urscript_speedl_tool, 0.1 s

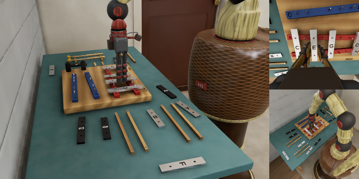R -64 412 931, 1 100 0, -28 0 96, 24. Base. Camera 488, 0 46 89, 100 1 0

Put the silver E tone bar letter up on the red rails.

speedl(in_tool([0.001, 0.000, 0.025, 0.00, 0.00, 0.00]), a=5)
rq_move(225)
set_base([0.000, 0.000, 0.00])
